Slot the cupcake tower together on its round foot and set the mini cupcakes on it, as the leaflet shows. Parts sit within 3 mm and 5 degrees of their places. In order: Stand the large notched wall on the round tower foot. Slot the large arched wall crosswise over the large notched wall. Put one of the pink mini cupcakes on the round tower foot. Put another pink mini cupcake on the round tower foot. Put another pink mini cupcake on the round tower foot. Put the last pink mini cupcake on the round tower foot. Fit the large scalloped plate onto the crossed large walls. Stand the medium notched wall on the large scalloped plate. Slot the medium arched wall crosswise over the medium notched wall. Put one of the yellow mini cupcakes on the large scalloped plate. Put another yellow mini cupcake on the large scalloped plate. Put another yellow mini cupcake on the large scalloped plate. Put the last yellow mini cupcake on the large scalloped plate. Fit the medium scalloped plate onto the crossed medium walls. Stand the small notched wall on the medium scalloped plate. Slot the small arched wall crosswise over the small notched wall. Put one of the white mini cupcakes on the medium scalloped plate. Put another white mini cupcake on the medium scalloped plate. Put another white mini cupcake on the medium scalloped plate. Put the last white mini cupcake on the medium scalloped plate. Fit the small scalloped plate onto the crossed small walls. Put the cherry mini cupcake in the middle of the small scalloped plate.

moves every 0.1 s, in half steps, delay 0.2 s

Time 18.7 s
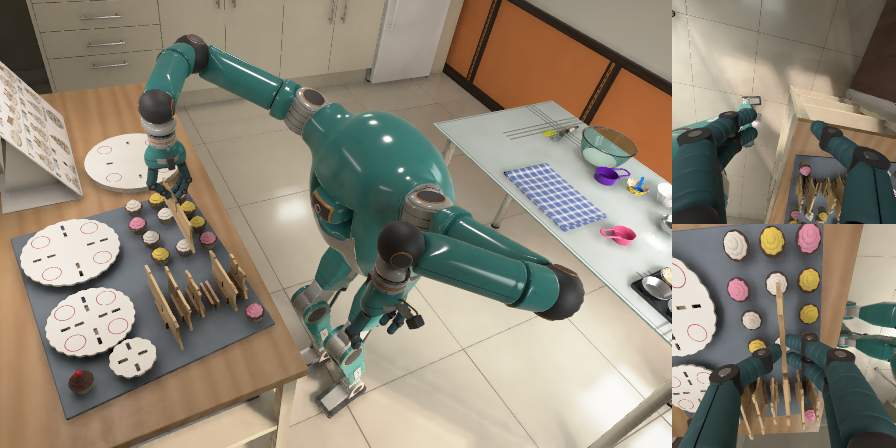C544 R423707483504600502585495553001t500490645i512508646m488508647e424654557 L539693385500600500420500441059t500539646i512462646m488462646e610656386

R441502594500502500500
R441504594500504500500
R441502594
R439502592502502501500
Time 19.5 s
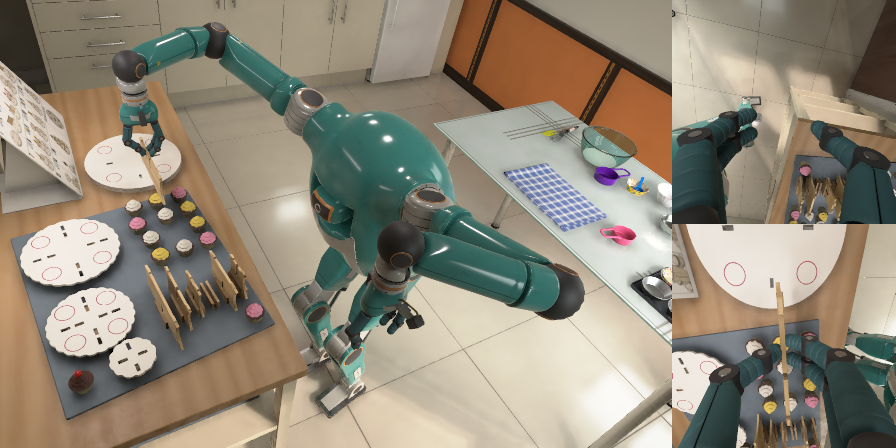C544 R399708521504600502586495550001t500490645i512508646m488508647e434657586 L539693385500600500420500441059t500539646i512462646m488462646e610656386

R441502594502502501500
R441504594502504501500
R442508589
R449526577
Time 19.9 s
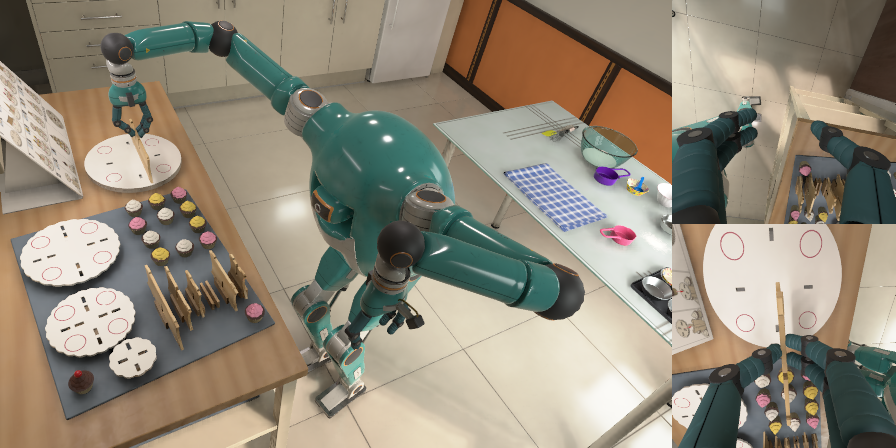C544 R385708543504600502587495549001t500490645i512508646m488508647e438659592 L539693385500600500420500441059t500539646i512462646m488462646e610656386

R460546561502502501500
R477552538
R490546515
R497528503
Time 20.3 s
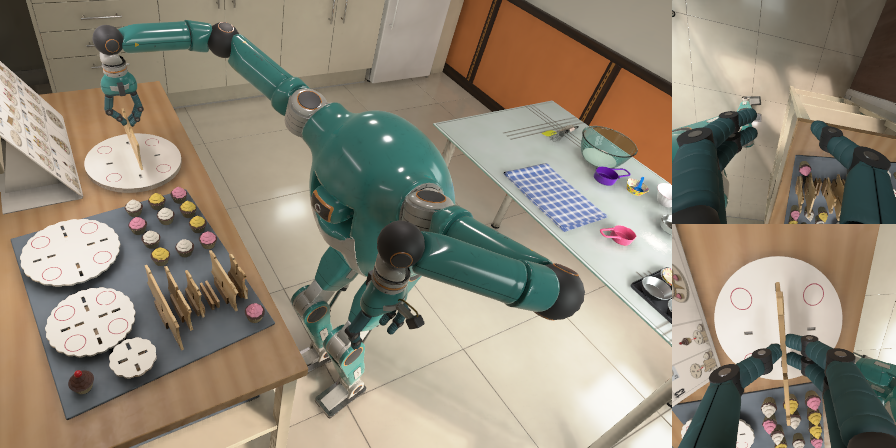C544 R374714560505600502588495547001t500490645i512508646m488508647e438660593 L539693385500600500420500441059t500539646i512462646m488462646e610656386

hold
R501500498
hold
R500502500
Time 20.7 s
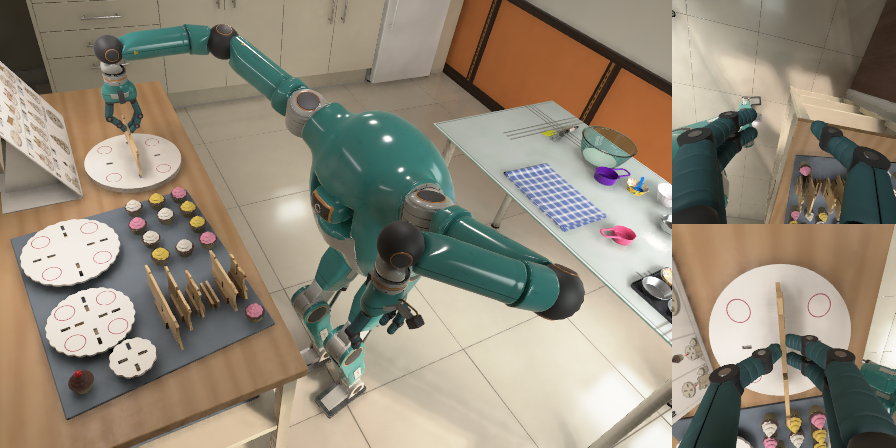C544 R372720562504600503588495547001t500490645i512508646m488508647e438661593 L539693385500600500420500441059t500539646i512462646m488462646e610656386

R498508499497500497500
R497516497495500493500
R497516497
R500514500
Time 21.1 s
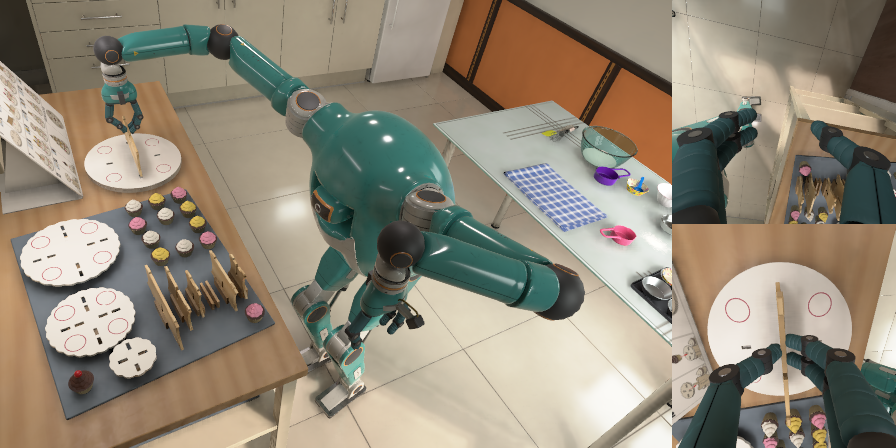C544 R372722562506600501588494547001t500490645i512508646m488508647e437662593 L539693385500600500420500441059t500539646i512462646m488462646e610656386

R500512500
R500512500e500496497
R500508500
hold
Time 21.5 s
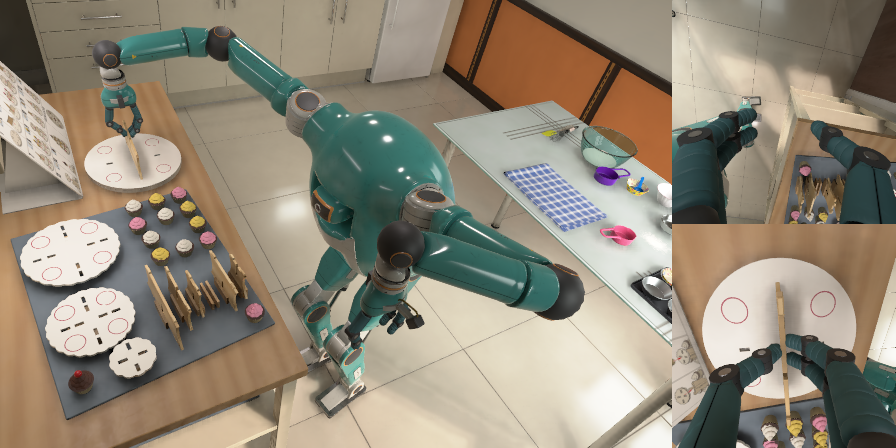C544 R372725562507600501588493547001t500490645i512508646m488508647e437662592 L539693385500600500420500441059t500539646i512462646m488462646e610656386

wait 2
Rt500508497i500494498m500494498
Rt500499500i500499500m500499500
Rt500498500i500501500m500501500
Rt500498500i500503500m500503500
Rt500497500i500504500m500504500
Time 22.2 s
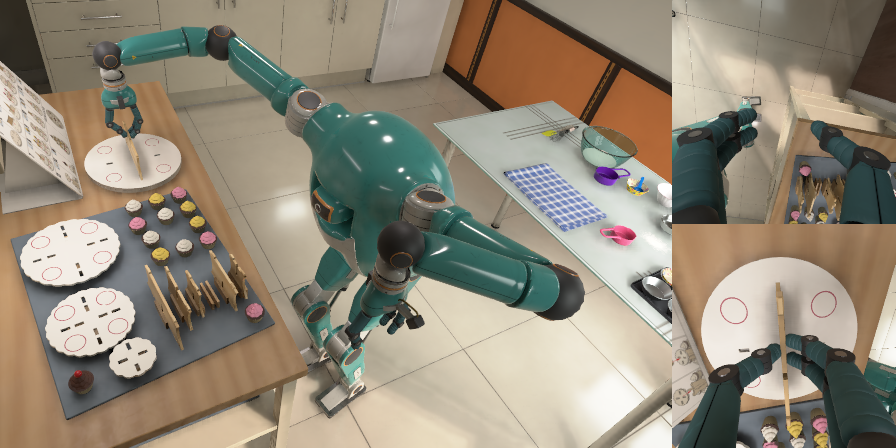C544 R372725562507600501588494547003t500489645i512509647m488509647e437662592 L539693385500600500420500441059t500539646i512462646m488462646e610656386

Rt500497500i500504500m500504500
Ri500504500m500504500
hold
Rt500499500
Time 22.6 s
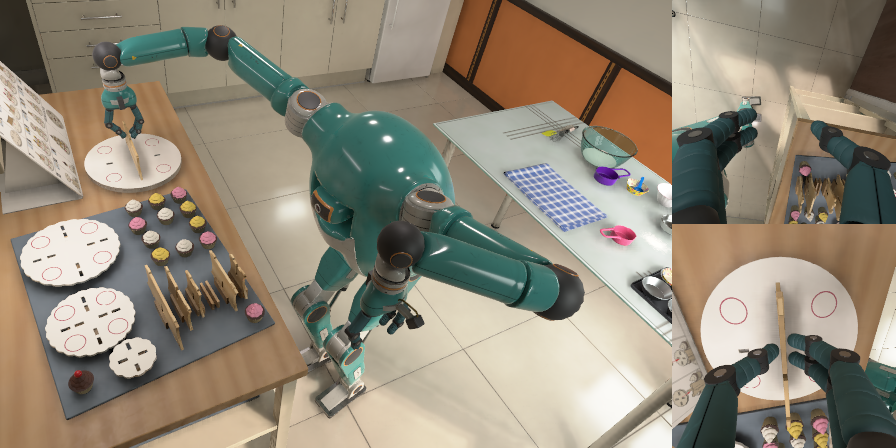C544 R372725562507600501588493547010t500486645i512513647m488513647e437662592 L539693385500600500420500441059t500539646i512462646m488462646e610656386

hold
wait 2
R501474498
R502448494
R513438469
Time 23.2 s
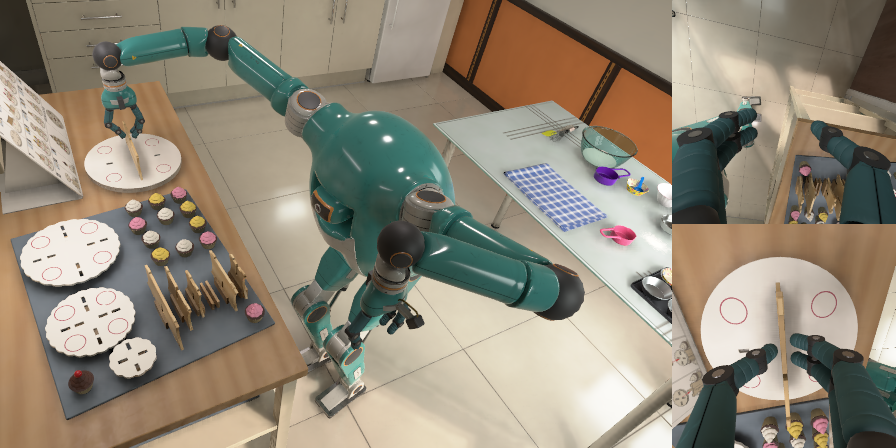C544 R372725562507600501588493547013t500484645i512515647m488515647e437662592 L539693385500600500420500441059t500539646i512462646m488462646e610656386

R524446439500498500500
R535470414
R540492401500498500500
R543502395500496500500
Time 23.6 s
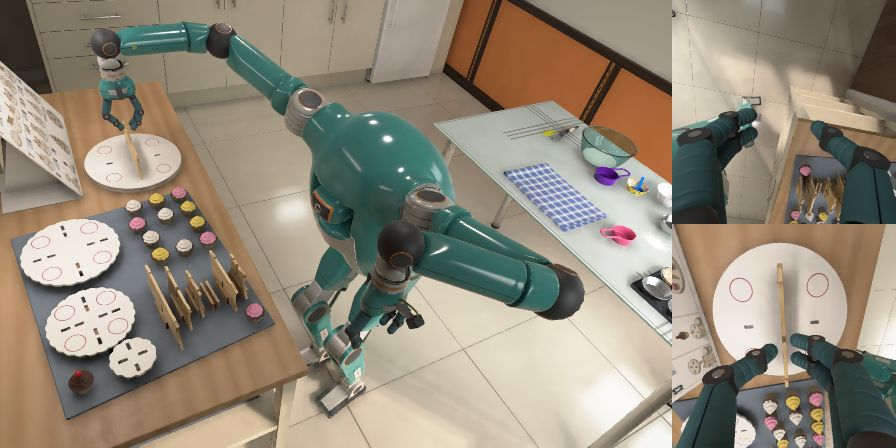C544 R375714555507600500588494547013t500484645i512515647m488515647e437660591 L539693385500600500420500441059t500539646i512462646m488462646e610656386

R543502395e480494465
R543504395e478492458
R543504395500498500500
R543504395
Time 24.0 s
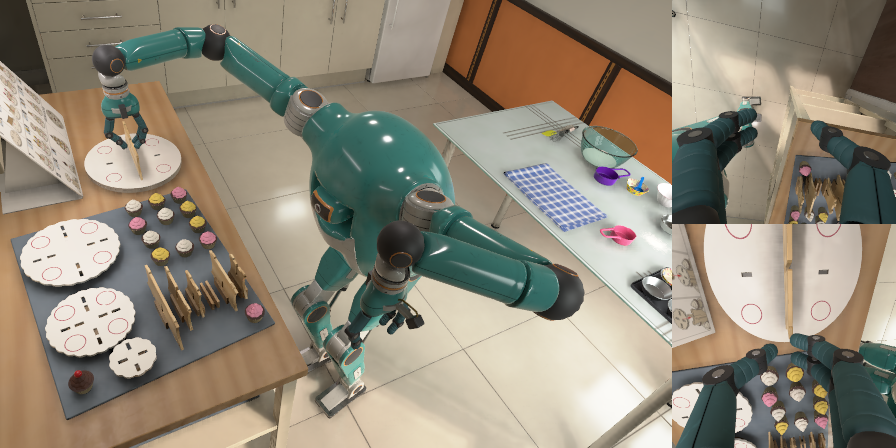C544 R385713531506600501587494549013t500484645i512515647m488515647e433659586 L539693385500600500420500441059t500539646i512462646m488462646e610656386

R543502395498498499500
R543502395498496499500
R543504395
R541504397500498500500
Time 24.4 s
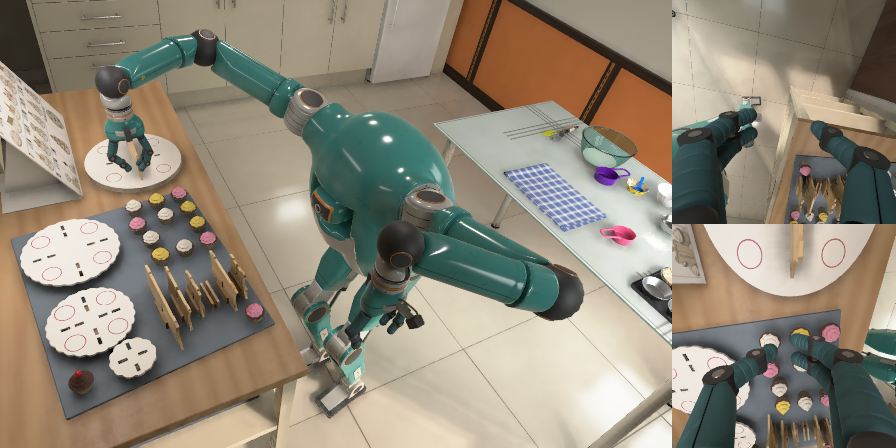C544 R394714508506600501586494550013t500484645i512515647m488515647e428659575 L539693385500600500420500441059t500539646i512462646m488462646e610656386

R543502395499498502500e482496418
R543502395499498502500e488494415
R543504395500498500500e493494411
R541506397500496500500
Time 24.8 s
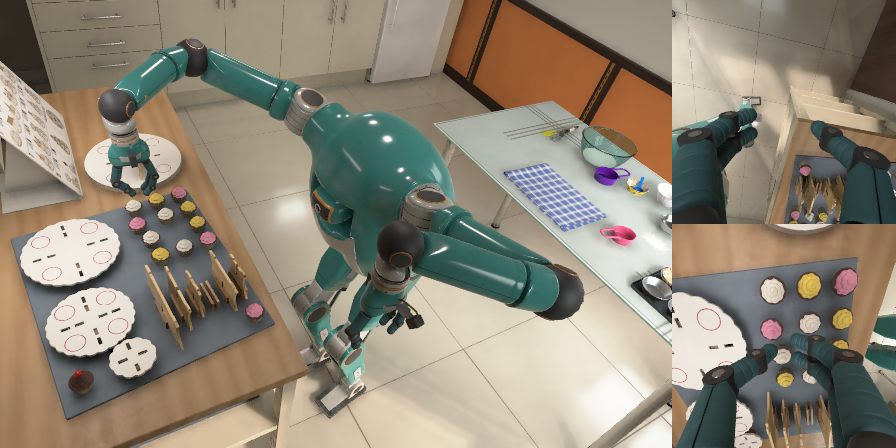C544 R403714486505600502585494552013t500484645i512515647m488515647e423659559 L538693385500600500420500441059t500539646i512462646m488462646e610656386

R541502397
R541504397499498502500
R543502395499498502500
R543502395
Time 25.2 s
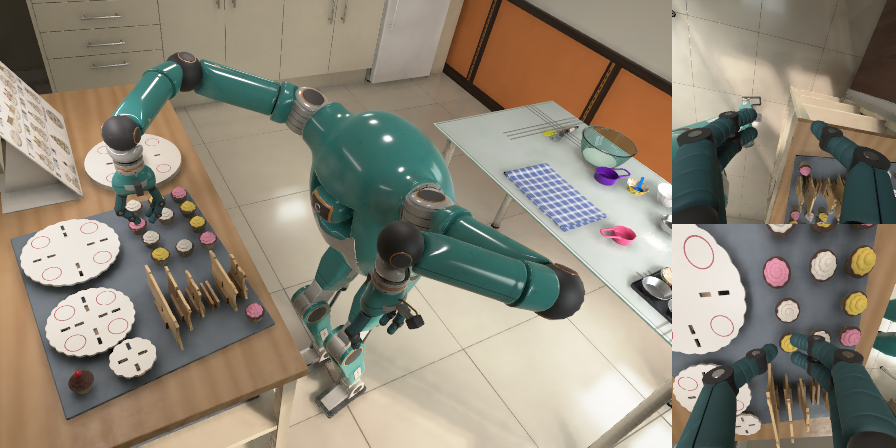C544 R412715463505600502584494554013t500484645i512515647m488515647e422658539 L539693385500600500420500441059t500539646i512462646m488462646e610656386

R543502395500498500500
R541504397500496500500
R540504401
R530514426499498502500
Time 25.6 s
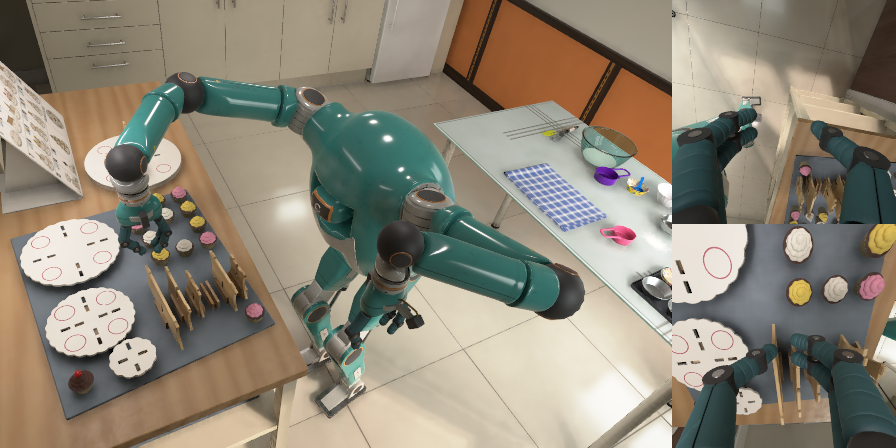C544 R421716441505600503583494555013t500484645i512515647m488515647e427660517 L539693385500600500420500441059t500539646i512462646m488462646e610656386

R519522456
R507518482
R501506496
hold
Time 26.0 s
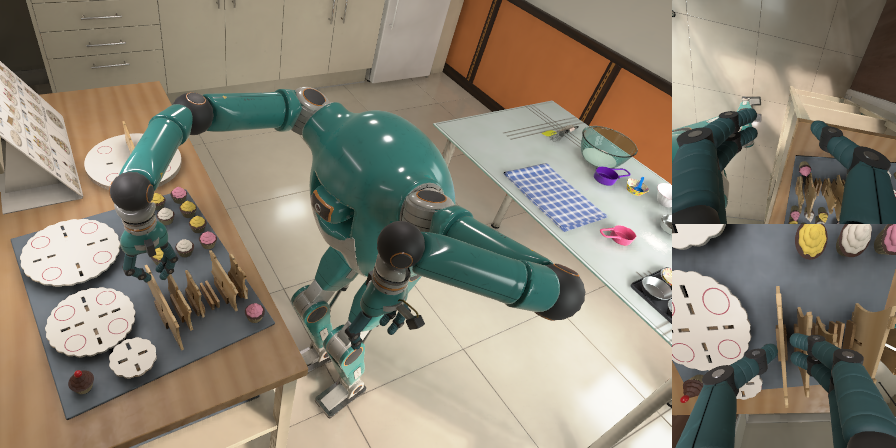C544 R427719427505600503583494556013t500484645i512515647m488515647e435663500 L539693385500600500420500441059t500539646i512462646m488462646e610656386

hold
R500514500
R500526500500500503500
R500530500
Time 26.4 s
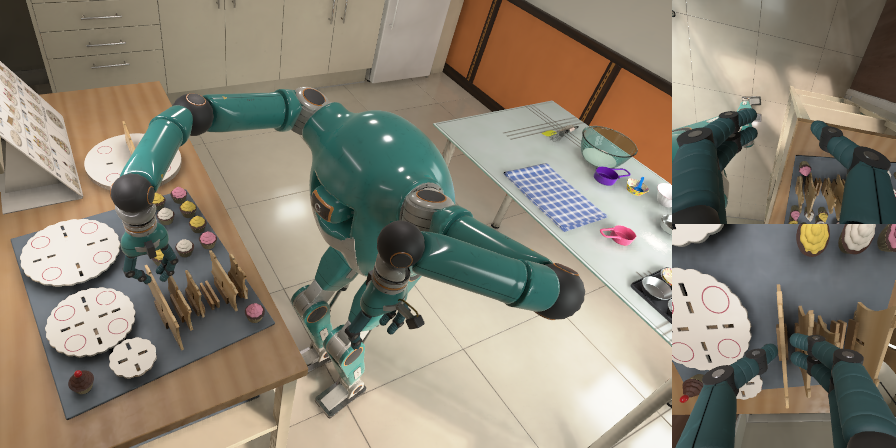C544 R427719427505600502583495556013t500484645i512515647m488515647e435663500 L539693385500600500420500441059t500539646i512462646m488462646e610656386

R501526498
R500518500
hold
hold
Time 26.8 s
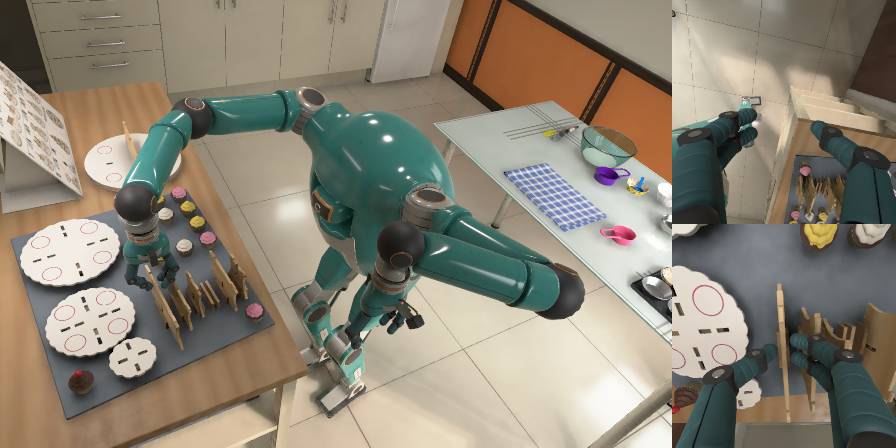C544 R427725427503600503583496556013t500484645i512515647m488515647e435666500 L539693385500600500420500441059t500539646i512462646m488462646e610656386

Rt500504500i500496500m500495500
Rt500505500i500495500m500494500
Rt500505500i500495500m500494500
Rt500505500i500495500m500494500
Rt500501500i500495500m500497500
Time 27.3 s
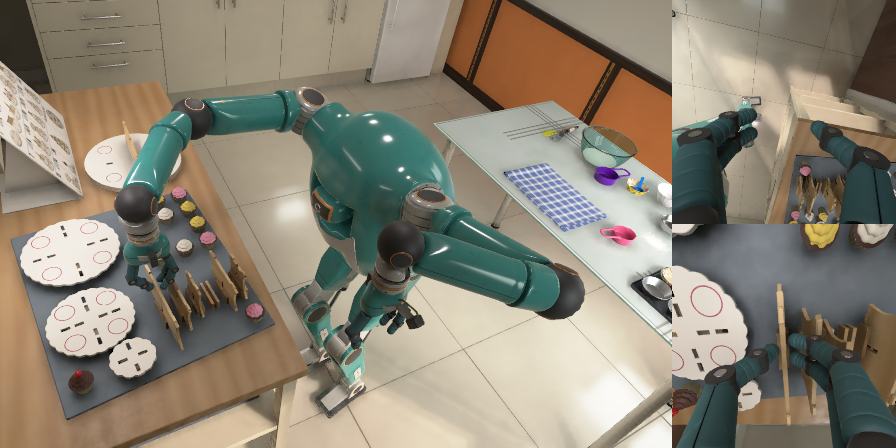C544 R427726427503600503583496556008t500487645i512512647m488512647e434666500 L539693385500600500420500441059t500539646i512462646m488462646e610656386

Rt500501499i500499499m500498499
Rt500508497i500495498m500494497
Rt500514494i500492496m500490495
Rt500517492i500488495m500487494
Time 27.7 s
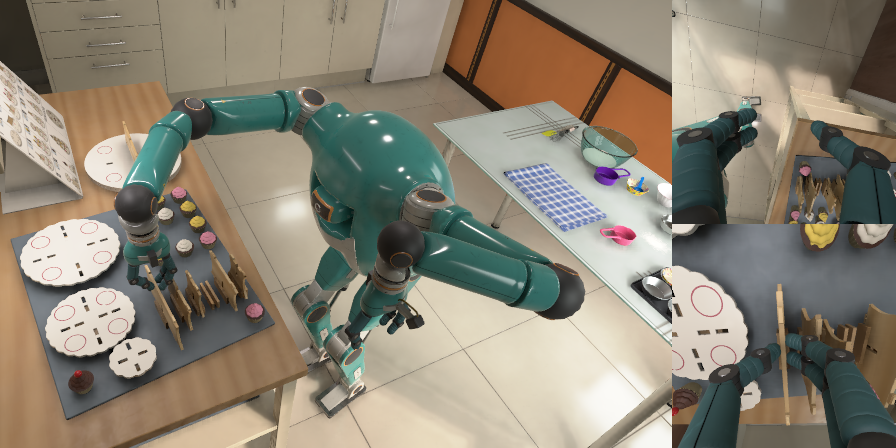C544 R427726427503600503583496556003t500488646i512509647m488509648e434666500 L539693385500600500420500441059t500539646i512462646m488462646e610656386

Ri500488494
Rm500486494
hold
Ri500488495
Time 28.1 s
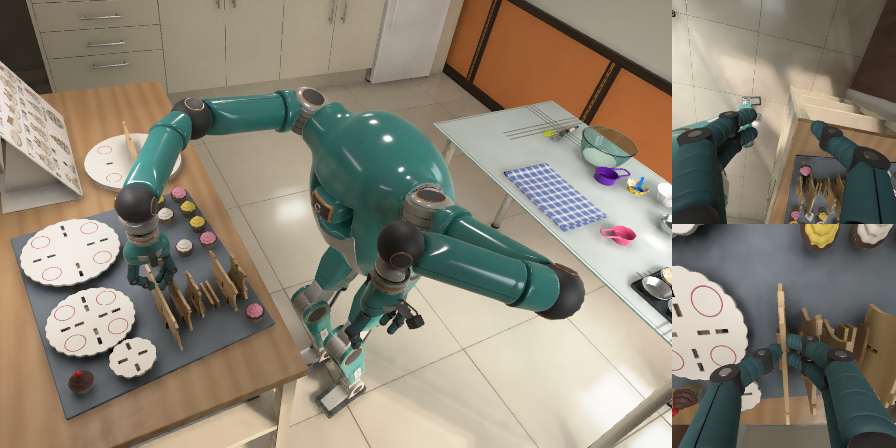C544 R427726427503600503583496556001t500491645i512508646m488508647e434666500 L539693385500600500420500441059t500539646i512462646m488462646e610656386

R500496500
R500474500
R500446500
R496420507
R493408518500498500500
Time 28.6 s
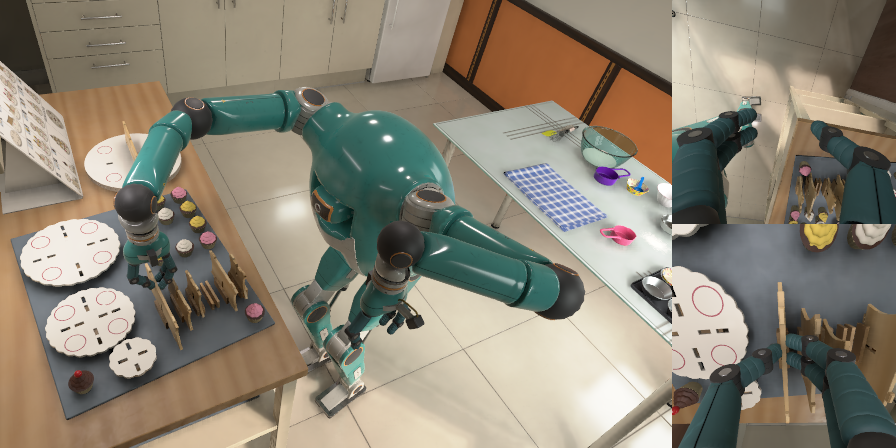C544 R427724427503600503583496556001t500491645i512508646m488508647e435665500 L538693385500600500420500441059t500539646i512462646m488462646e610656386

R484416538501490498500
R473436558501480498500
R463460579500472500500e467474571
R457480589500466500500e463484586
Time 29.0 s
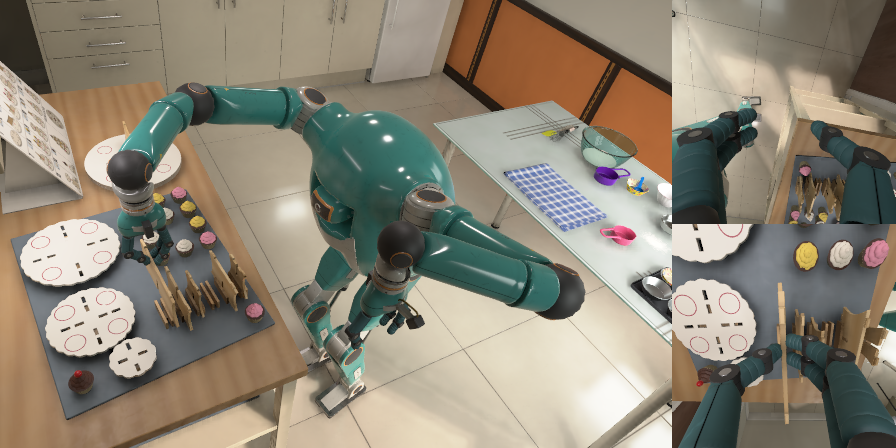C544 R425706431503600503581496559001t500491645i512508646m488508647e435657503 L539693385500600500420500441059t500539646i512462646m488462646e610656386

R455492595501466498500e466494588
R456496596501466498500
R455498598500466500500
R452498598502466501500
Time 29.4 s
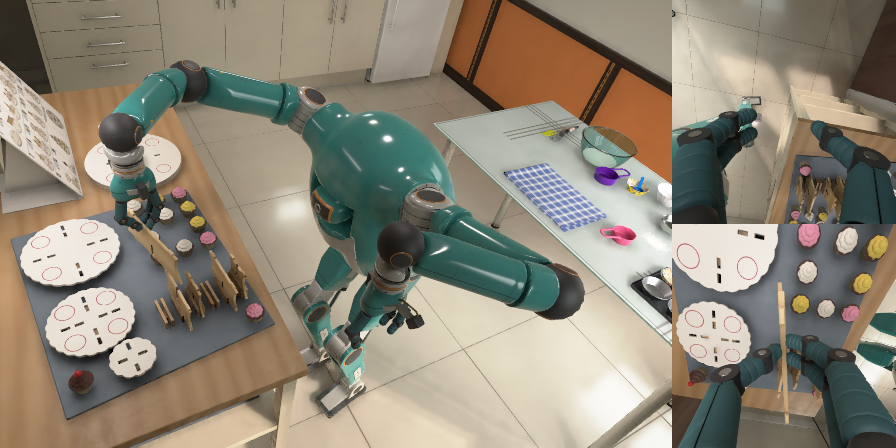C544 R418700447503600503568496574001t500491645i512508646m488508647e428653520 L539693385500600500420500441059t500539646i512462646m488462646e610656386

R452496598503468500500
R455498598501468498500
R455498598500466500500
R454498597500466500500
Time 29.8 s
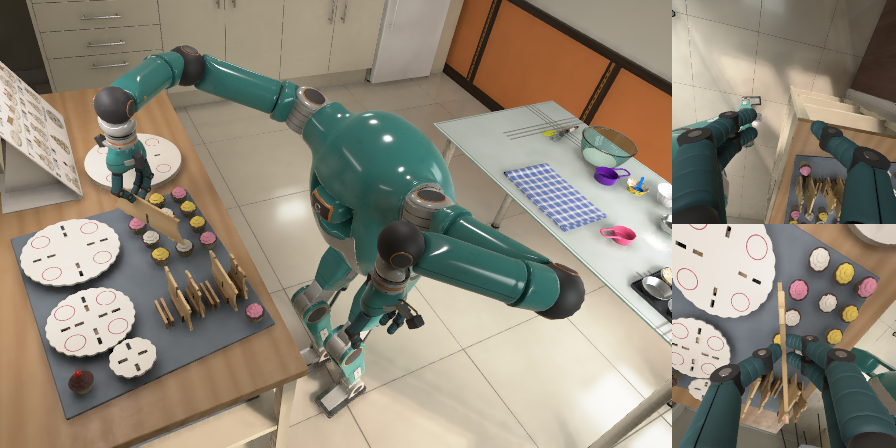C544 R407700470502600504545495589001t500491645i512508646m488508647e424654540 L539693385500600500420500441059t500539646i512462646m488462646e610656386

R454496597501468498500
R456498596503468500500e512498570
R456498596502466501500
R455496598500466500500
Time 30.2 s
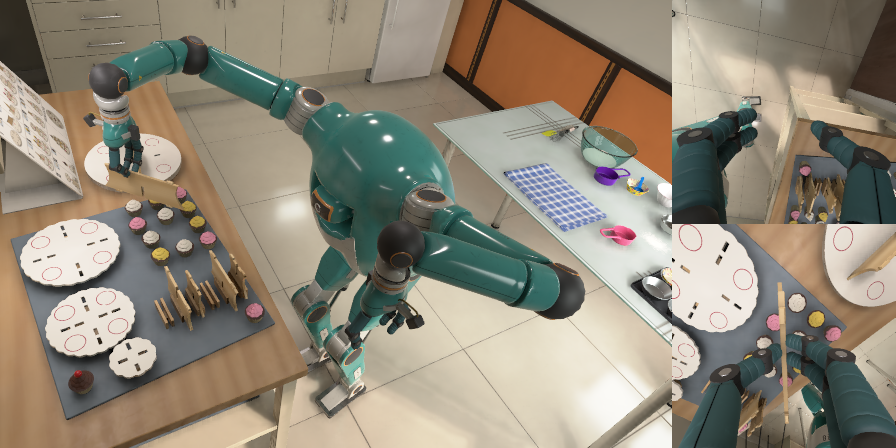C544 R398699489501600504524496597001t500491645i512508646m488508647e424656557 L539693385500600500420500441059t500539646i512462646m488462646e610656386

R452496598500468500500
R454498597502468501500
R456498596503466500500
R455496598503466500500
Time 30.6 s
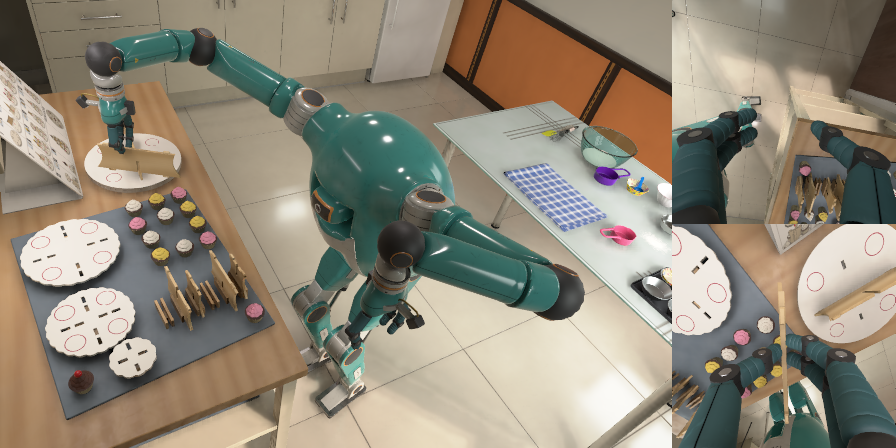C544 R387699513500600505497495600001t500491645i512508646m488508647e427656571 L539693385500600500420500441059t500539646i512462646m488462646e610656386

R454496597500466500500
R455500595500466500500
R457508592502468501500
R462516580502470501500
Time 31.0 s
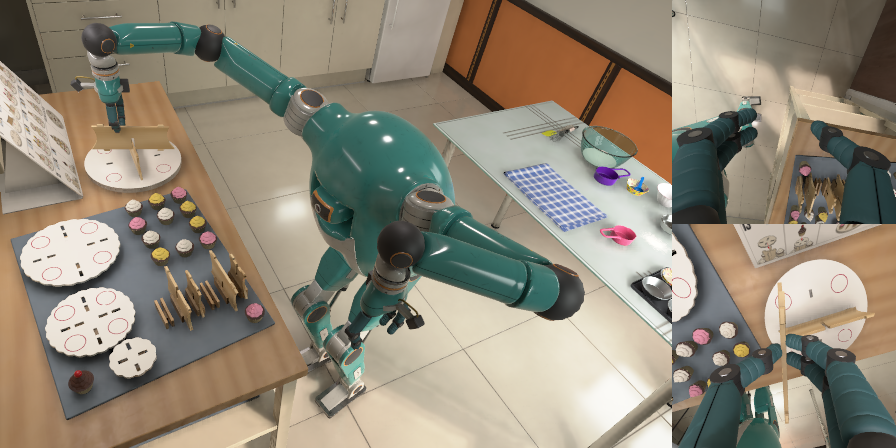C544 R379698531499600505475495597001t500491645i512508646m488508647e431657581 L539693385500600500420500441059t500539646i512462646m488462646e610656386

R475528552502480501500
R488534524
R496524507
hold
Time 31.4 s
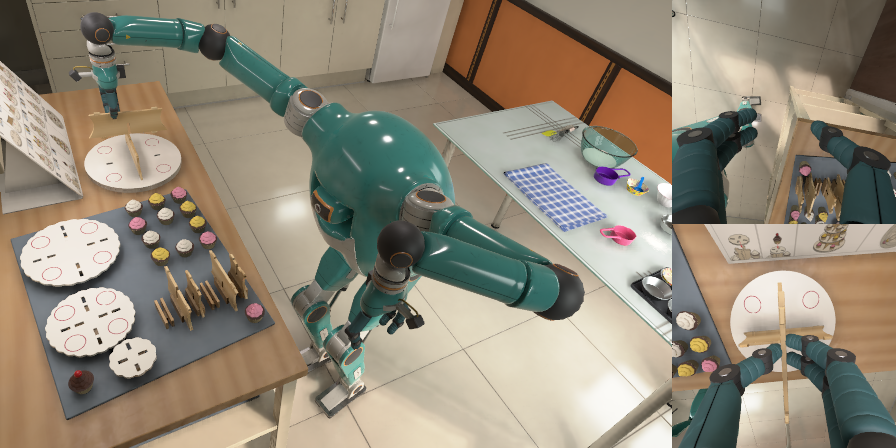C544 R370701550498600505454495588001t500491645i512508646m488508647e433659586 L539693385500600500420500441059t500539646i512462646m488462646e610656386

R501500498
R501500498
hold
R498506499501498496500
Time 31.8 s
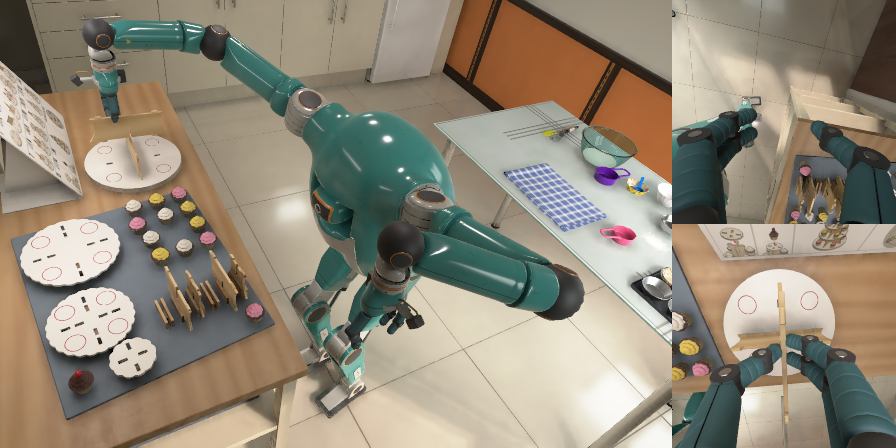C544 R369705551497600505453494588001t500491645i512508646m488508647e434660587 L539693385500600500420500441059t500539646i512462646m488462646e610656386

R497514497501496493500
R497520497
R498526499e500498500
R500540500
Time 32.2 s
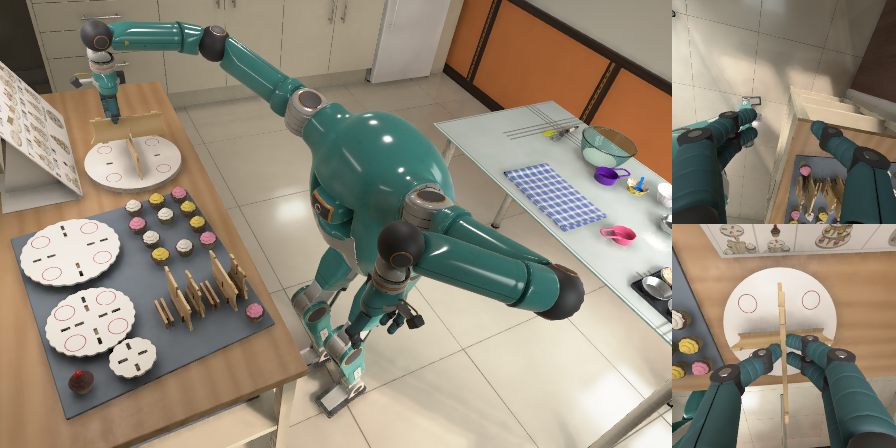C544 R369706550500600505452495588001t500491645i512508646m488508647e433660585 L539693385500600500420500441059t500539646i512462646m488462646e610656386

R500554500
R500562500
R500554500
R500538500
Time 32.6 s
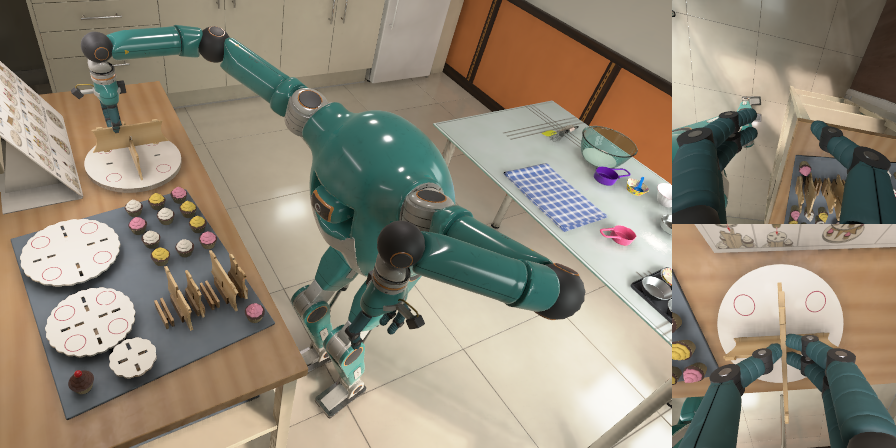C544 R369715550500600505452495587001t500491645i512508646m488508647e433661586 L539693385500600500420500441059t500539646i512462646m488462646e610656386

R500522500
R501514498
R500512500
hold
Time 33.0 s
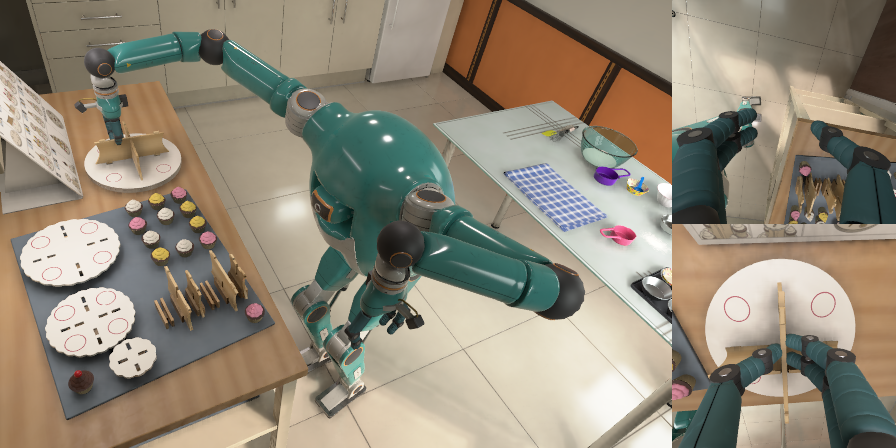C544 R369723550500600505452495587001t500491645i512508646m488508647e432663587 L539693385500600500420500441059t500539646i512462646m488462646e610656386

R500502500
hold
hold
hold
Rt500512494i500491496m500490495
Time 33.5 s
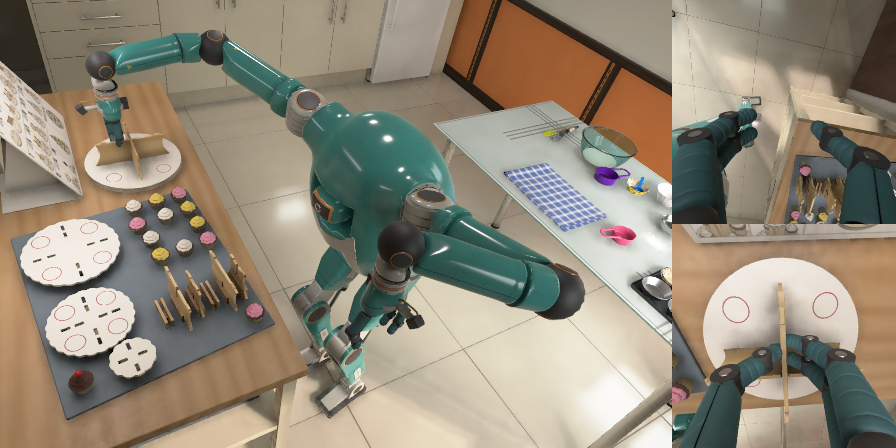C544 R369725550500600505452495587002t500490646i512509647m488509647e432663587 L539693385500600500420500441059t500539646i512462646m488462646e610656386

R500500500t500504499i500497499m500496499
Rt500499500i500501500m500501500
Rt500498500i500502500m500502500
Rt500497500i500503500m500503500
Rt500496500i500504500m500504500
Rt500495500i500504500m500505500
Rt500497500
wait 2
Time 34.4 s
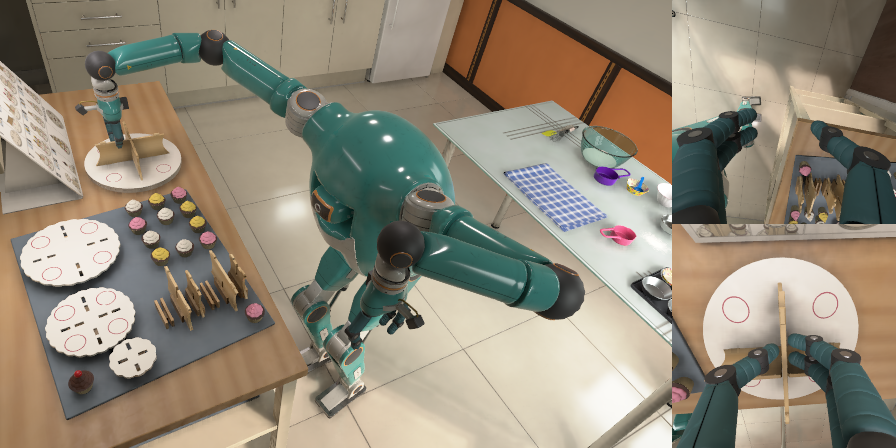C544 R369725550500600505452495587009t500486646i512513647m488512647e432663587 L539693385500600500420500441059t500539646i512462646m488462646e610656386

hold
Rm500500499
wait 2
R500476500
R505454497500502500500t500496500i500504500m500504500
R533454478499512502500t500488500i500513500m500512500
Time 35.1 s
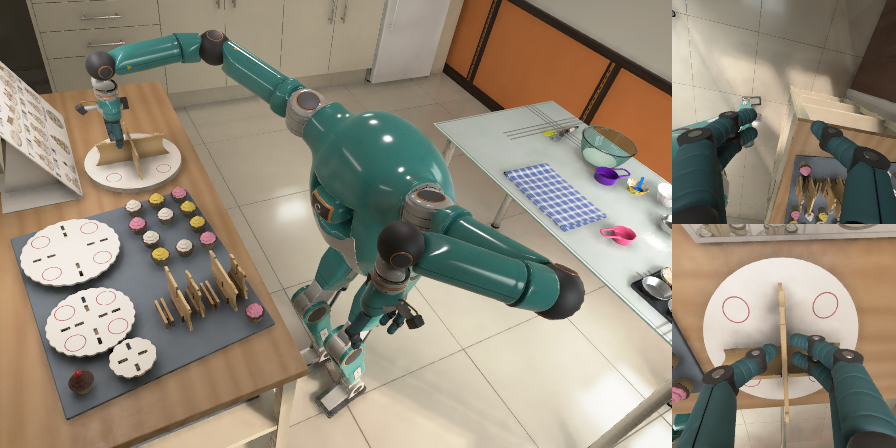C544 R369725550500600505452495587014t500484646i512515647m488515646e432663587 L539693385500600500420500441059t500539646i512462646m488462646e610656386

R563470459499524502500t500480500i500520500m500520500
R583484447497532500500i500517500
R590494442496536499500
R591498438496538499500
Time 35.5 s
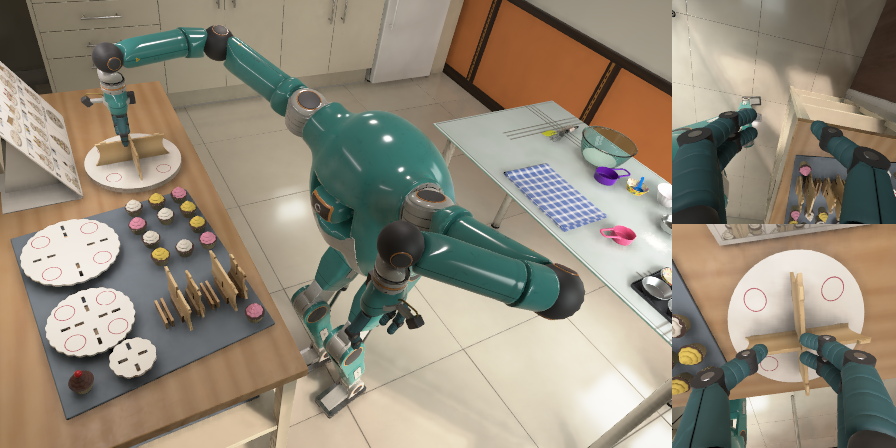C544 R378716544500600505462495593042t500469646i512529647m488529647e435661589 L539693385500600500420500441059t500539646i512462646m488462646e610656386

R591498438497538500500
R592498439497538500500
R590502442496538499500
R580512447496536499500
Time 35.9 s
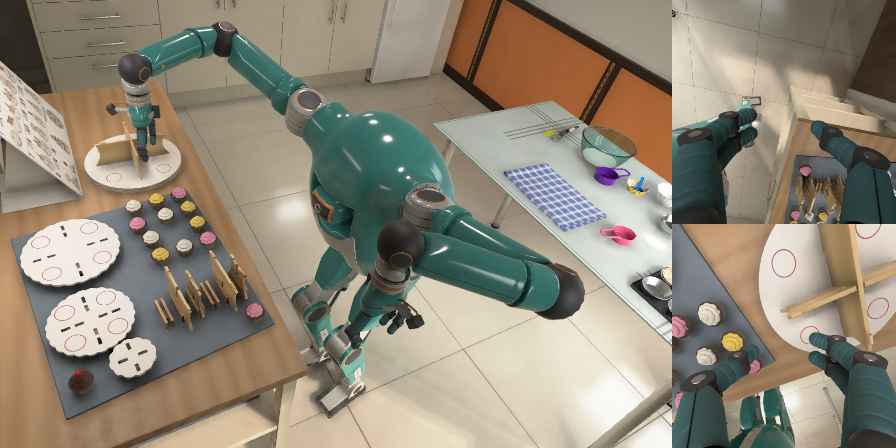C544 R395715533500600503486497599055t500463646i512535647m488535646e438659593 L539693385500600500420500441059t500539646i512462646m488462646e610656386

R570528454496534499500
R552546465498524499500e492500488
R536560475498512499500
R520558485
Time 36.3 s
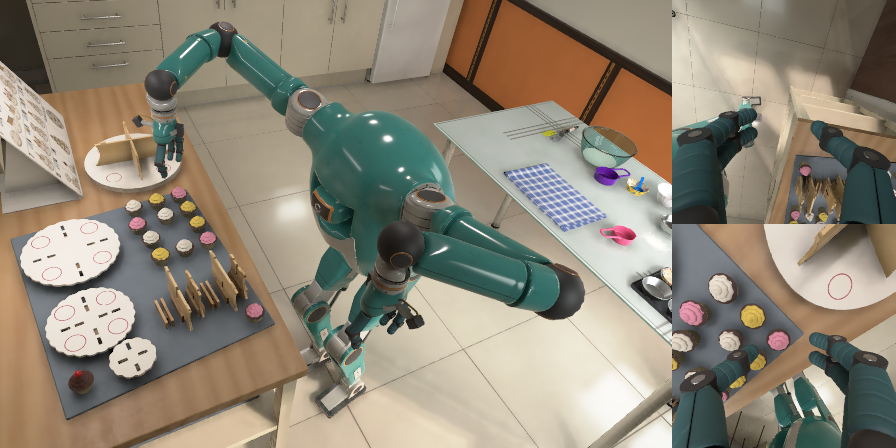C544 R414719520499600500514500599055t500463646i512536647m488536646e437659592 L539693385500600500420500441059t500539646i512462646m488462646e610656386

R509552495
R501530498
R500510500
hold
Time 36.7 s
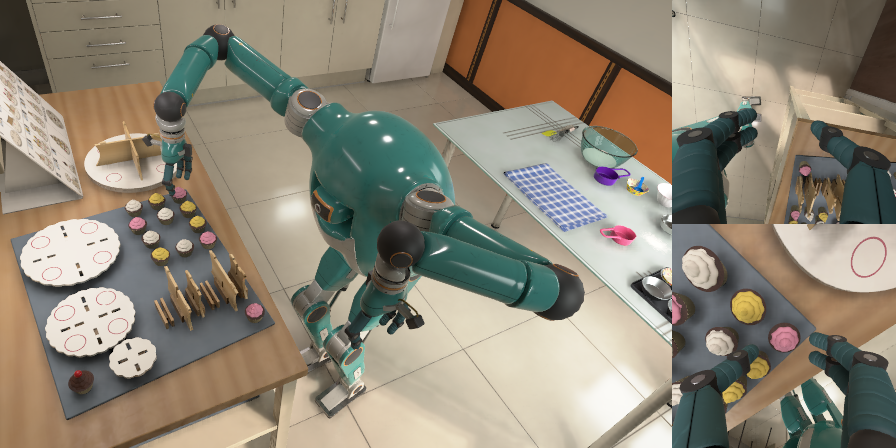C544 R418731518500600500517500598055t500463646i512536647m488536646e435661590 L539693385500600500420500441059t500539646i512462646m488462646e610656386

hold
R498516499
R498532499
R498538499
R500532500
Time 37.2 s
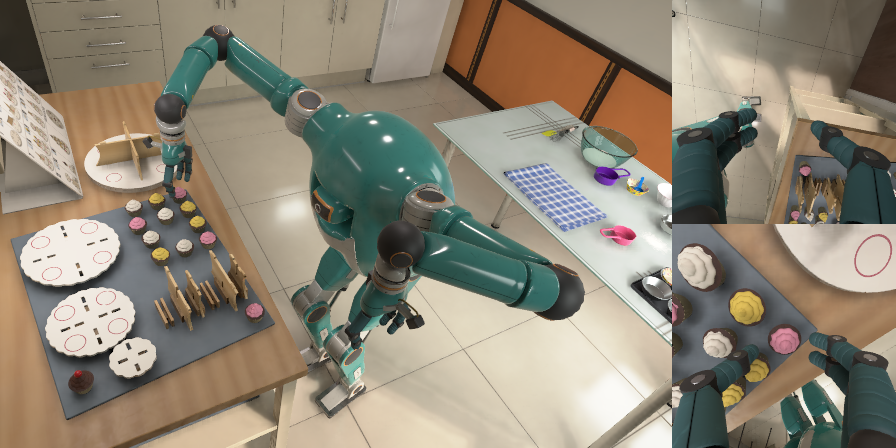C544 R418732518500600500517500598055t500463646i512536647m488536646e435661590 L539693385500600500420500441059t500539646i512462646m488462646e610656386

R500520500
R500506500
hold
Rt500505500i500496500m500496500
